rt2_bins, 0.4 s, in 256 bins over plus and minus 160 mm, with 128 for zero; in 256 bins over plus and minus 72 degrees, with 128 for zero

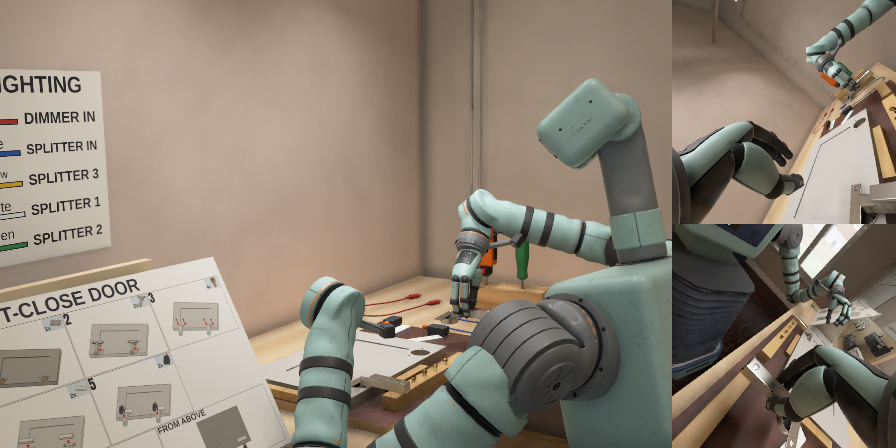R 529 -205 99, -3 -1 -100, -22 98 0, 13, tips 12 24 104, 17 49 106, 4 50 105. L 514 130 135, 45 -41 -79, -58 54 -61, 22, tips 13 -22 104, 18 -56 105, 4 -57 106. Base. Camera -409 971 490, 74 -66 -15, -67 -74 -2

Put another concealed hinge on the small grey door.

0 114 193 127 127 131 128 254 128 128 128 128 128 128 128 128 128 128 129 128 128 128 128 187 128 128 128 128 128 128 128 128 128 128 128 128
